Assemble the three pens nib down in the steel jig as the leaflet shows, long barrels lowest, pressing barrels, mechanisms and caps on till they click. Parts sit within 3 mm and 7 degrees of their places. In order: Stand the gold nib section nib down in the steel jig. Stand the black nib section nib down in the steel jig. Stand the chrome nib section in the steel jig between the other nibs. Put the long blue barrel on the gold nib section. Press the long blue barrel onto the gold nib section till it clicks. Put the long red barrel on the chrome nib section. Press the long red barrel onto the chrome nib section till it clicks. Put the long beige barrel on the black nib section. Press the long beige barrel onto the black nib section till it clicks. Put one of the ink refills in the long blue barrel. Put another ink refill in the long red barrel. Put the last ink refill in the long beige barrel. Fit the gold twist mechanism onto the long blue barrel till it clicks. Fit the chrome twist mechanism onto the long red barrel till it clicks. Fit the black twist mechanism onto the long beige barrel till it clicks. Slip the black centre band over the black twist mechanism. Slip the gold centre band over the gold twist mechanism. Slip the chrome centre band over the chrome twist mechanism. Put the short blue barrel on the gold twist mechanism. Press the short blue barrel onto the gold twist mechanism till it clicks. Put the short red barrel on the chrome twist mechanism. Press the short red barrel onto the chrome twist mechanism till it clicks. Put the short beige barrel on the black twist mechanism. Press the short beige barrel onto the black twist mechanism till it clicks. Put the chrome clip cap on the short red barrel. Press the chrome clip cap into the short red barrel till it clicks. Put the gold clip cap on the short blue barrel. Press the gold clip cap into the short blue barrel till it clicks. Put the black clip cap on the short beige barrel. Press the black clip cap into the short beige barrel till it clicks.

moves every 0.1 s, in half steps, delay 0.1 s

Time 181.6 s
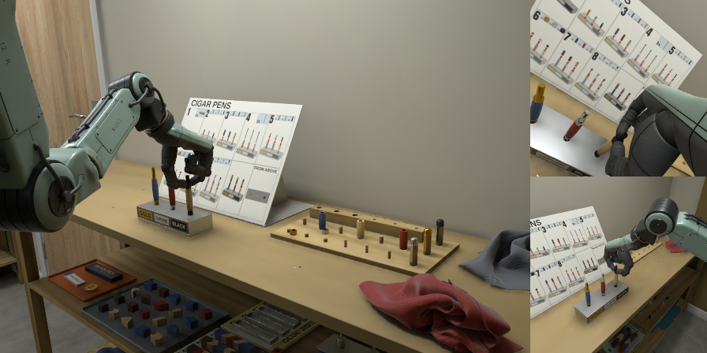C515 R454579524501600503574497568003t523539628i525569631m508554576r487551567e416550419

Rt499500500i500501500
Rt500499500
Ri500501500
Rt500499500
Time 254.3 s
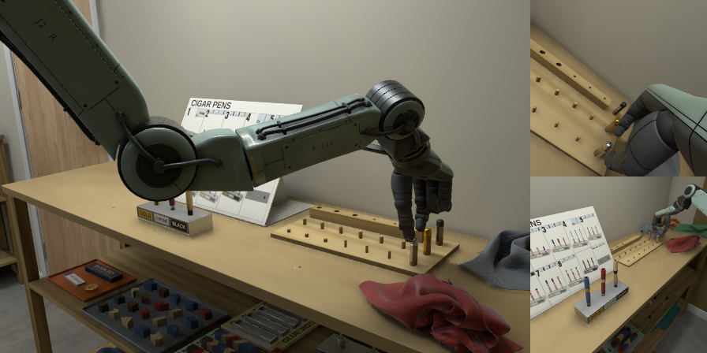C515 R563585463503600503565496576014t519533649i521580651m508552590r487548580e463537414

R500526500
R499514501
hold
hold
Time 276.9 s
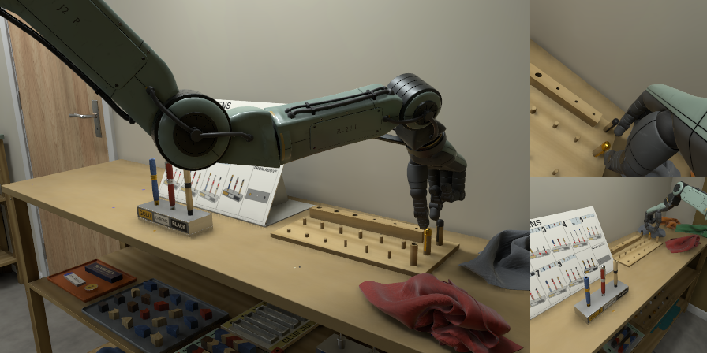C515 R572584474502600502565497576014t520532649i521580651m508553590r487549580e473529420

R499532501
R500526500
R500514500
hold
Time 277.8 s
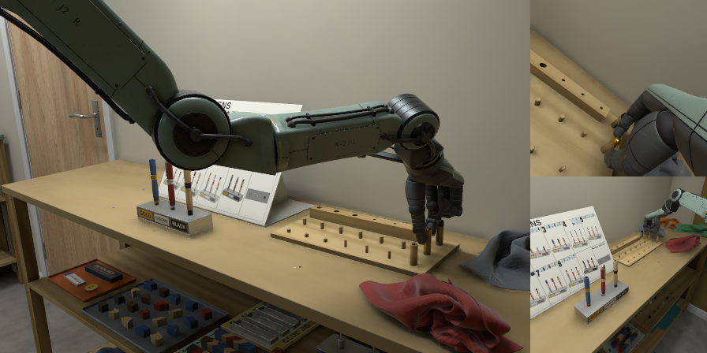C515 R572590474502600502565497576008t520536649i521575651m508553590r487549580e473528420

Rt499504500i500495500
Rt500504500
Rt500501500i500498500
Rt501504499i501494498m500500499r500500499
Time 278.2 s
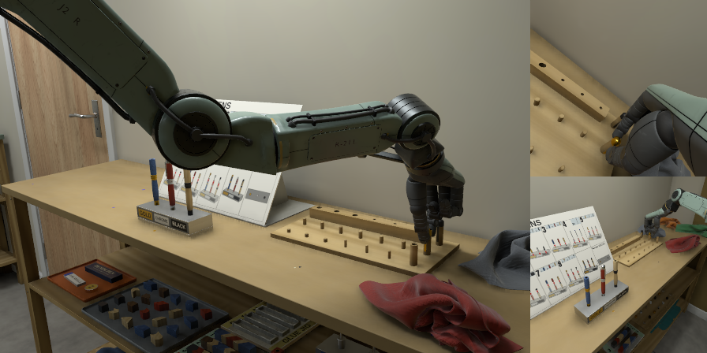C515 R572590474503600502565497576004t519539649i521572651m508553590r487549580e474528420

R500498500t501507498i502490497m500499496r500500496
R499484499i502491497
R499468499t501509498i502490497m500500496r500500496
R500456500i501489497m500500496r500500497
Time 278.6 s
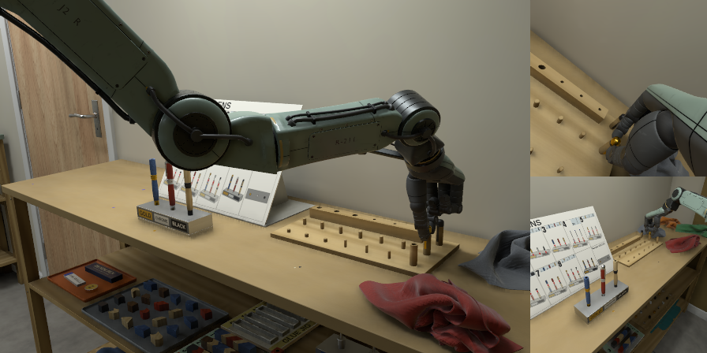C515 R572587473503600502565497576003t519539649i522571650m508552586r487549576e473529420

R494452506t501510497i501490497m500500496r500500497
R470460524m500500496r500500497
R446470542500502500500t501509497i501491497m500500496r500501497
R429476556
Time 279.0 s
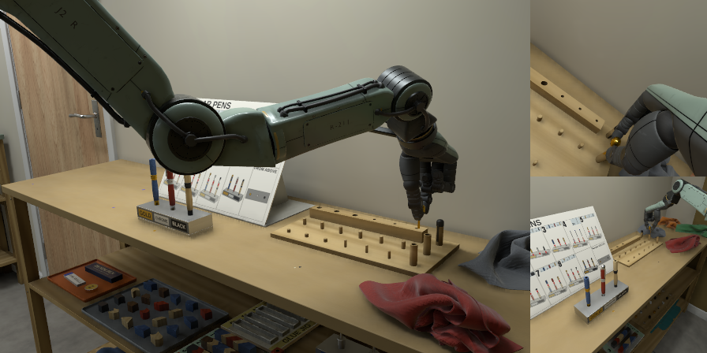C515 R566578478503600503565496576003t519539649i521570650m508552581r487549572e468532421

R419480563500502500500i501492498m500500496r500501497
R415484565501502501500
R415484565500502503500t502510497i502491497m500501498r500501497
R416484563499502501500
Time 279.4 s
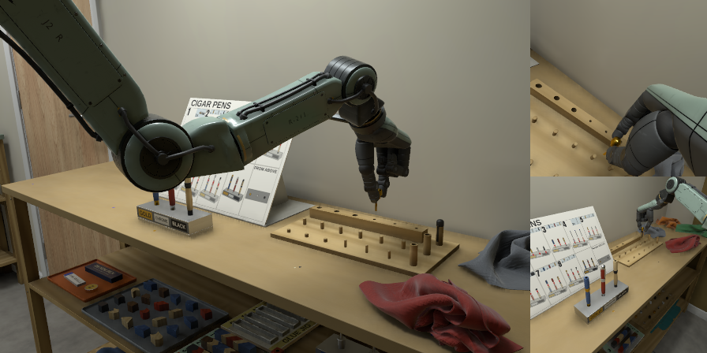C515 R548573492503600503567496575003t519539648i521571651m508553577r487550569e456538425

R416484563
R415484562501502501500t502509498i501490497m500501499r500501500
R415484562501502501500
R414484561
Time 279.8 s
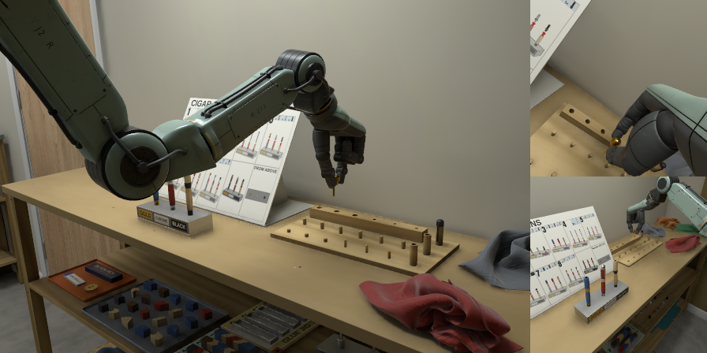C515 R529570506503600503568496573004t519539648i522570650m508554576r487551568e447541428

R414482561500502500500
R412484559
R412484559500502503500
R414482558500502503500
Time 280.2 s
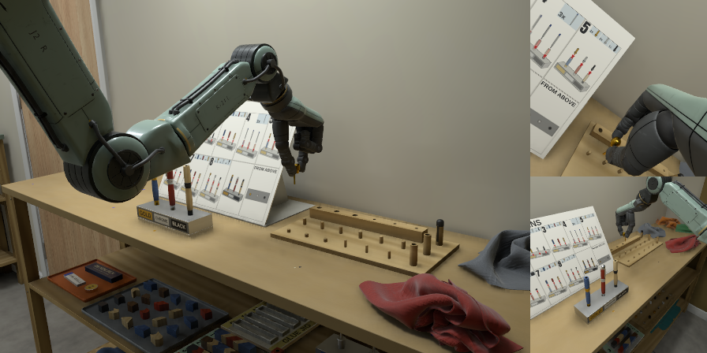C515 R509566520503600503569496572004t519539649i521570650m508554576r487552568e439543432

R412482556
R411482555500502500500
R409484554
R407482551501502501500
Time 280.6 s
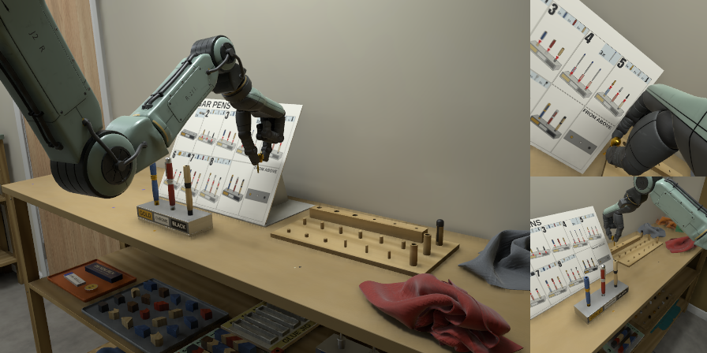C515 R489562532503600502570496571004t519539649i521570650m508554576r487552568e432542438

R407482548501502501500
R405482544500502500500
R404484539499502501500
R401484531
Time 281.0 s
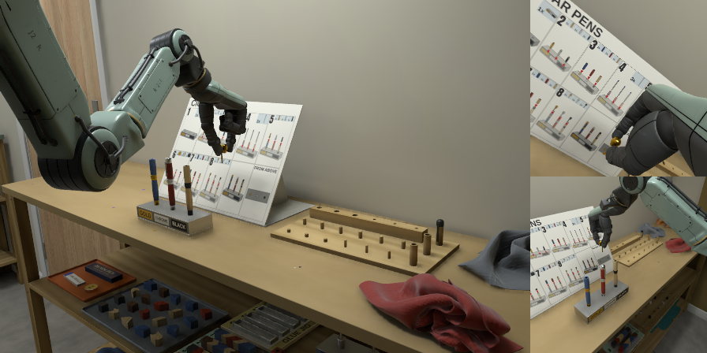C515 R468558542503600503572496569004t519539649i521570650m508554576r487552568e425541443

R397484521500502500500
R395484511500502500500
R395484505
R401486503500502503500
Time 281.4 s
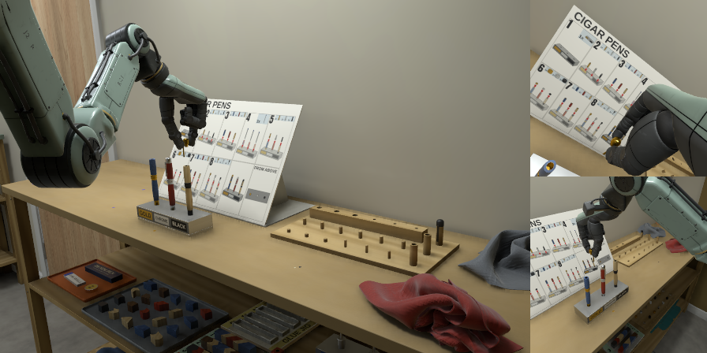C515 R445555545504600503573495568004t519539649i521570650m508554576r487552568e416541445

R411490504
R438500503
R463510500
R483508500
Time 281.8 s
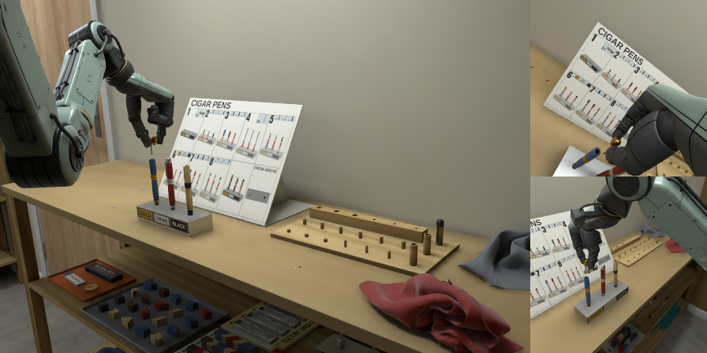C515 R430554545503600503573496568004t520539649i521570650m508554576r487552568e411541445

R497502500
hold
hold
R499508501499500501500
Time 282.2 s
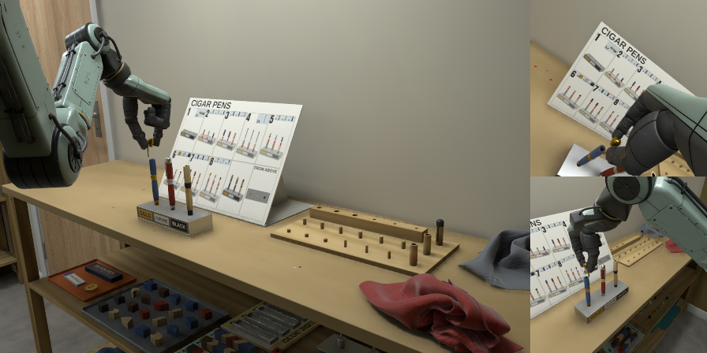C515 R429555545503600503573496568004t520539649i521570650m508554576r487552568e411541445

R497518503
R497522503497500500500
R499524501
R501524501
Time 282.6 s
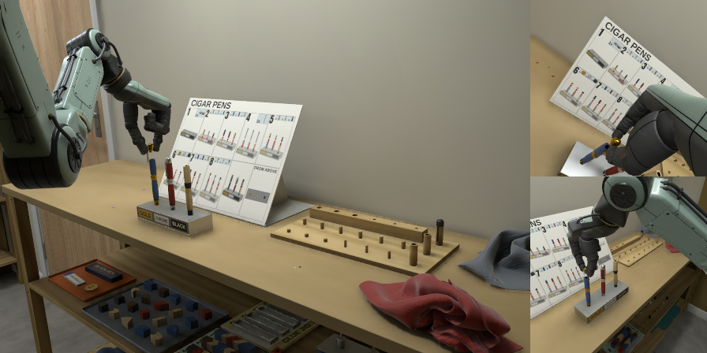C515 R429559546502600501573498568004t520539649i521570650m508554576r487552568e411541445

R503522500
R501518499
R500514500
R499508507
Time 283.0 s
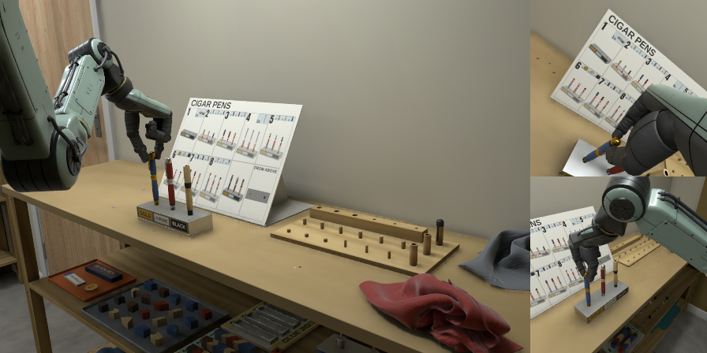C515 R429564546502600501573498568004t520539649i522570650m508554576r487552568e411542443

R499502513
hold
R500502500
R500502492
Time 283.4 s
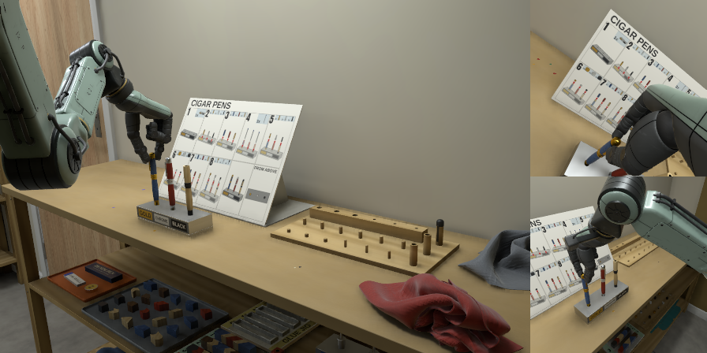C515 R429564548502600501573498568004t520539649i522570650m508554576r487552568e411541444

R501502487
R501502490
hold
hold
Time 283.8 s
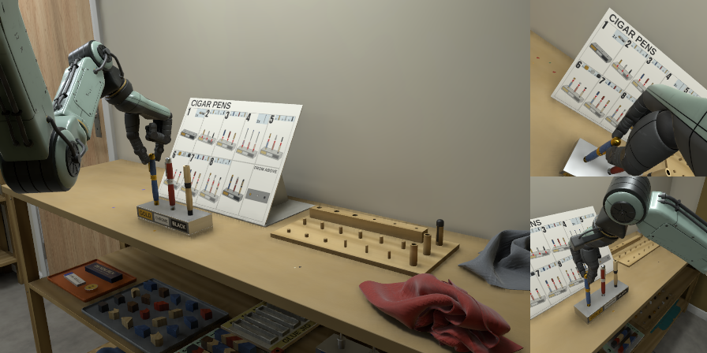C515 R429564546502600501573497568004t520539649i522570650m508554576r487552568e411542443

Rt502508498i501493498
Rt500503499i500498499
Rt500499500i500501500
hold
Rt500499500i500501500
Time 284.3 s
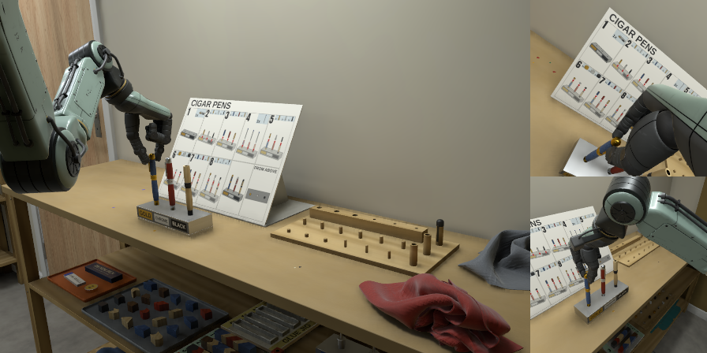C515 R429564546502600501573498568006t519537649i521572650m508554576r487552568e411542443

Rt500499500i500501500
Rt500497500i499503500
Rt500494500i499507500m500499503r500499503
Rt500496500m500500505r500497507
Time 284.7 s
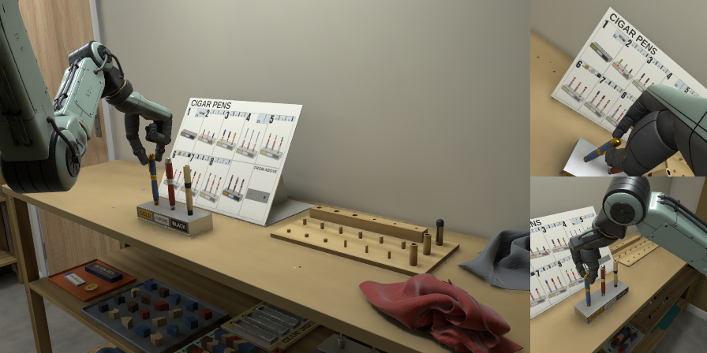C515 R429564546502600501573498568011t519534649i521575650m508554576r487551568e411542443

Rt500499500m500499509r500497508
R500498500i500501500r500498507
R500490500m499501505r500500505
R500480500m499500503
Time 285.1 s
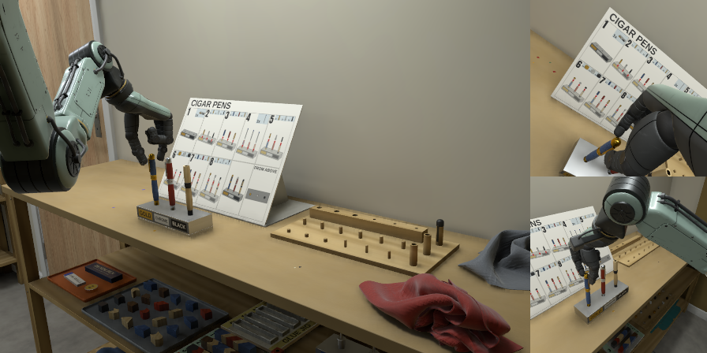C515 R429563546502600501573498568014t519533649i521579650m508553585r487548578e411542443

R500472500m500500503r500500502
R500470500
R500474500m500500502
R500480500m500500502
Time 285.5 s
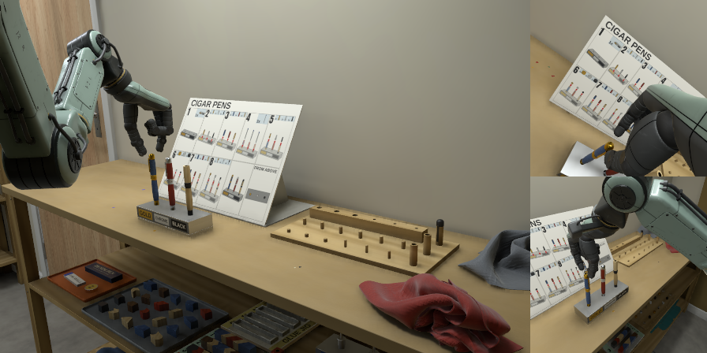C515 R429557546502600501573497568013t519533649i521579650m508553588r487548580e411541446

R500488500
hold
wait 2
Rt500504500i500495500
Rt500505500i500494500
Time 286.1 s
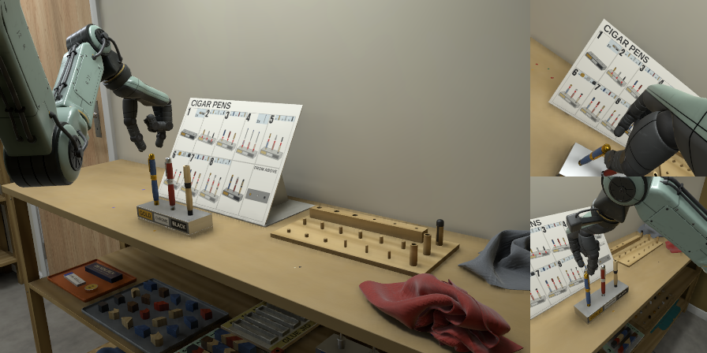C515 R429556546502600501573498568013t519533649i521579650m508553590r487548580e411541446

Rt500505500i500493500
Rt500504500i501493500
Rt500504500i501493500
Rt500504500i501493500
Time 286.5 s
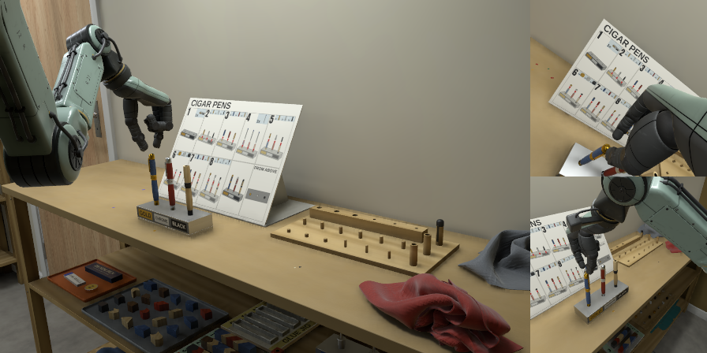C515 R429556546502600501573498568003t519539649i521570651m508553590r487548580e411541446

Rt500504500i501493500
Rt500505500
Rt500505500
Rt500505500
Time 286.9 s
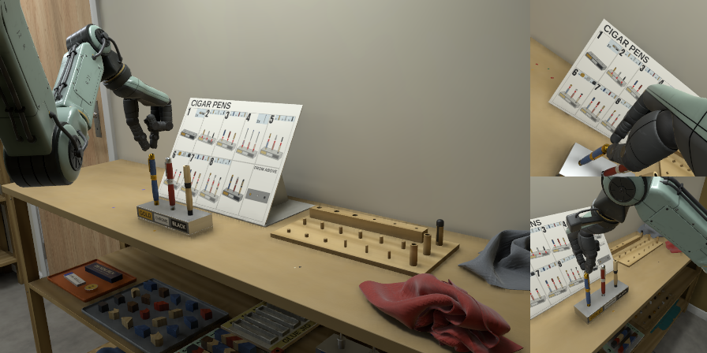C515 R429556546502600501573498568000t520545649i522563651m508553590r487548580e411541446

R499504499501500499500t500505500i500499500
R500512497504500499500t500503499i500496499
R500516497504498499500t500507497i501491497m500500497r500500498
R500516500t500504499i501495499m500499496r500500496
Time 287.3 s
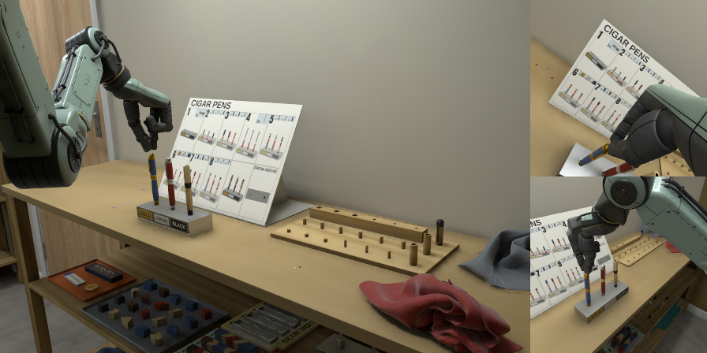C515 R429558546503600503573495568000t519547649i522562650m508553589r487548579e411542444

R500514500501500499500i501496499
R501514501t501505499m500500496r500500497
R500516500t501507498i501493498r500501498
R500520500t501508497i501492497r500501498
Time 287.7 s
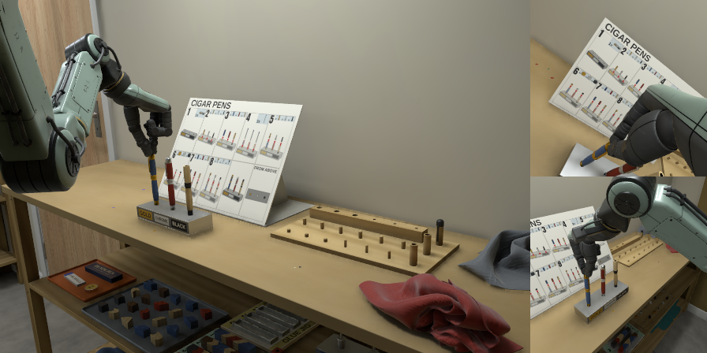C515 R429560546504600504573494568000t519547649i523562650m508552584r487548575e411542443

R500522500m500500499
Rm500500499
Rr500500499
Rm500500499
R500516497
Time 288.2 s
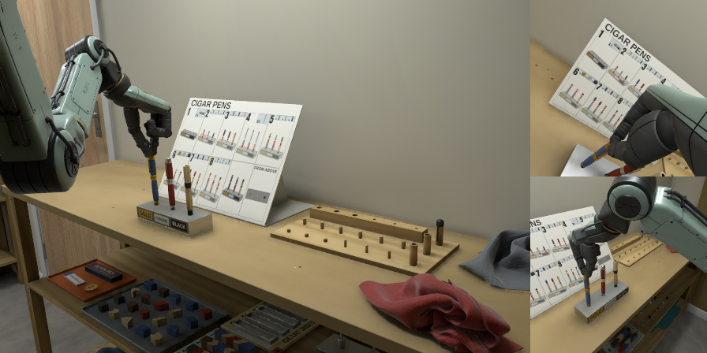C515 R429560546504600505573494568000t519546649i523561650m508553582r487549573e411542443

R500512497
R500506500
R501500501
R500494500
R501486499
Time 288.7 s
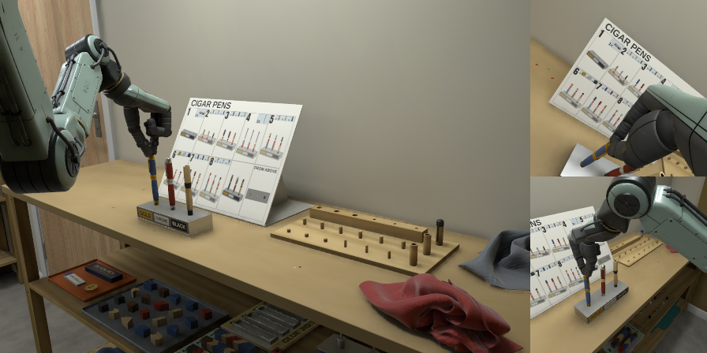C515 R429560546504600504573494568000t519547649i523561650m508553582r487549573e411542443

R503478497t501509498i501493498r500501499
R506476494t501510497i501492497m500500498
R507484493t501510497i502491497r500501498
R504494496t501511496i502489496m500501497r500501497
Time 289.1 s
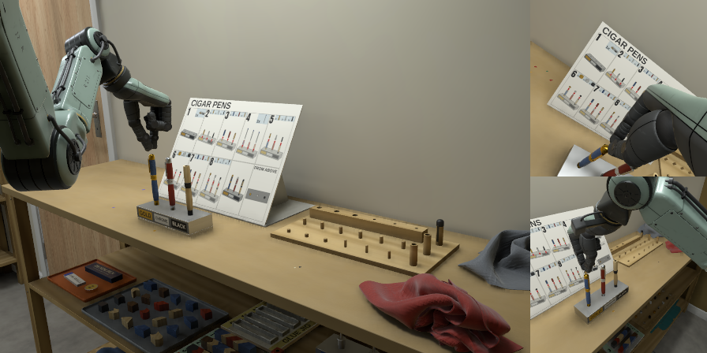C515 R430555545504600504573494568000t519548649i522562650m508553581r487550572e411542444

Rt502512496i502488496m500501497
Rm500501497r500501498
Rt501508497i501491497m500500497r500501497
R506494497t501506498i501495498m500500499r500500499
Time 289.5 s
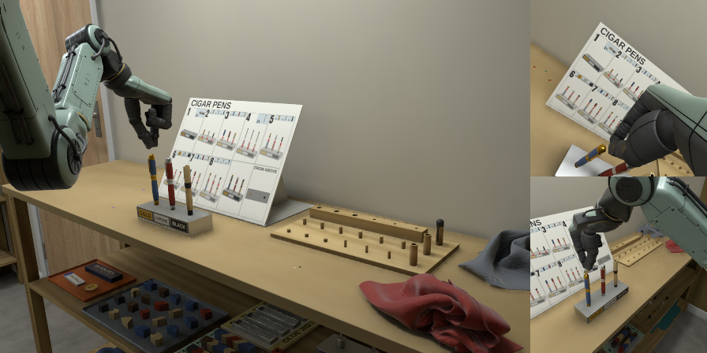C515 R430555545504600504573495568000t519548649i523561650m508554577r487551569e411542444

R517484494t501497499i500505500m500499505r500498504
R538486485t500488500i498517502m500500507r500497508
R565498472t500485500i498520502m500498510r500499507
R586508465500498500500t500488500i498519501m500500509r500499507
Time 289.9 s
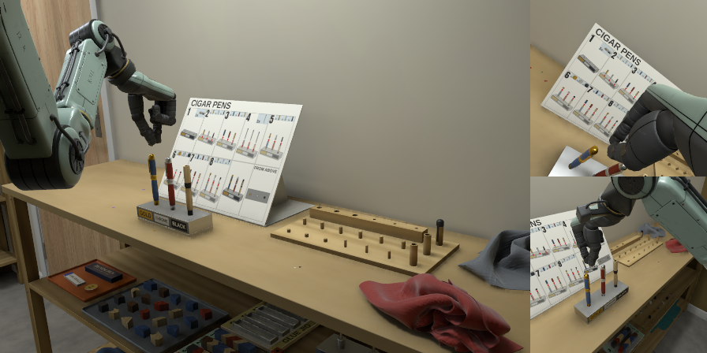C515 R436553543504600504573495568001t519540648i522567651m508553582r487549574e414542442

R595514462i498513499r500499505
R596516461500498500500t500499500i499504498
R595516462
R595516462500498500500
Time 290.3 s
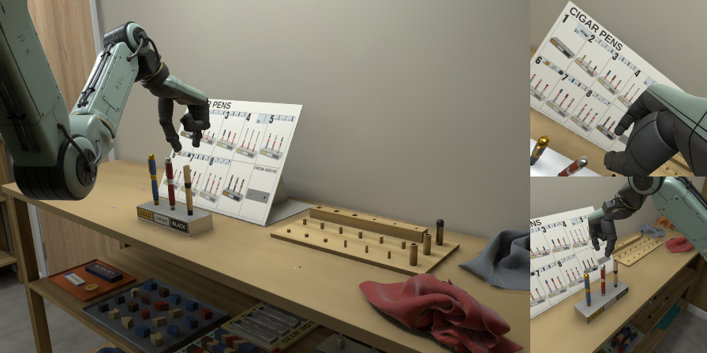C515 R457556534503600504572495570016t519531648i520582651m508553590r487548579e421545436

R595516462
R596516461499498499500
R596516461
R596516461
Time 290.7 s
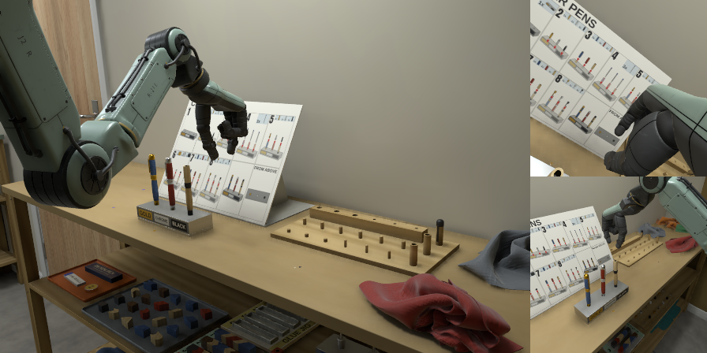C515 R479559526503600503570496571016t519532649i520581650m508553590r487548580e428545431

R593516461500498500500
R595516462
R596516461
R596514461500498497500
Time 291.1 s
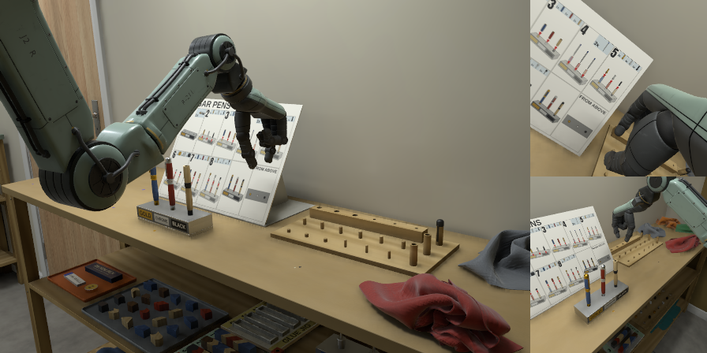C515 R500563517502600503570496572016t519532649i520581650m508553590r487548580e435545429

R595514462
R595516462500498500500t501501500
R595516462
R596516461t500501500
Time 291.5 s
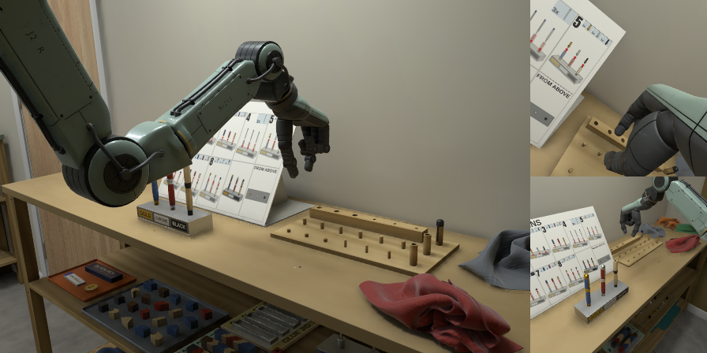C515 R521567508502600503568496573015t519532649i520581650m508553590r487548580e445542429

R596514461500498497500
R595514462
R593514461
R593516461500498500500
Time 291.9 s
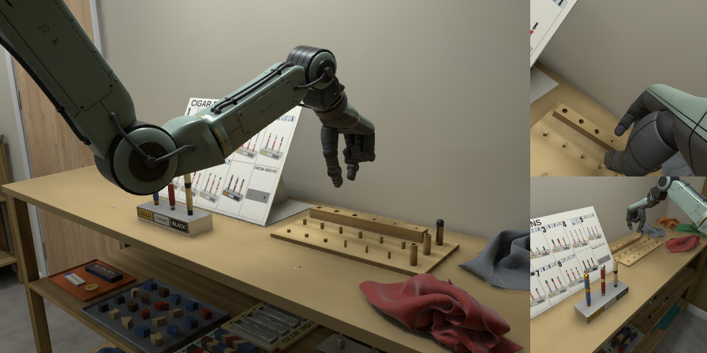C515 R543570500502600503567496574015t519533649i520581650m508553590r487548580e457537428

R595516462
R596514463
R595514462500500497500
R591514463500498497500
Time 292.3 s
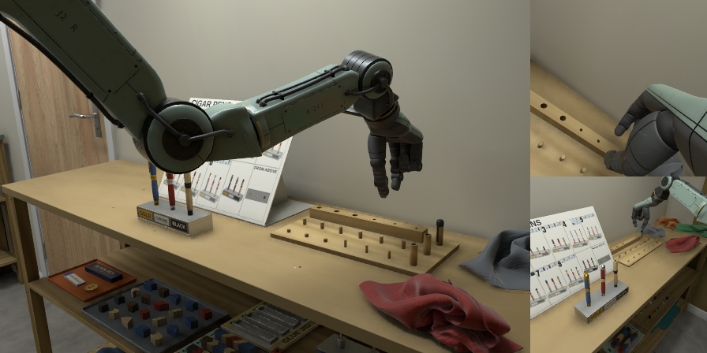C515 R564574491502600503566497575015t519533649i520581650m508553590r487548580e472528428

R585516466
R567516473
R542518483
R521516493
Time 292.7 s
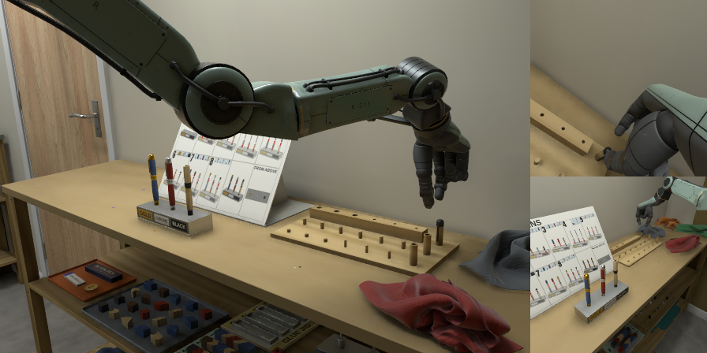C515 R581577484502600503566497575015t519533649i520581650m508553590r487548580e484517427

R506508500499498499500
R499502501
hold
hold
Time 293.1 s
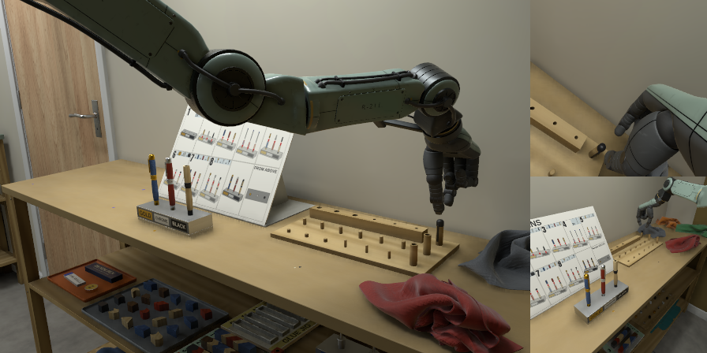C515 R583579484502600502565497576015t519533649i520581650m508553590r487548580e485516427

R497514503500498500500
R494528506501496499500
R496534504501496499500
R497536503500496500500
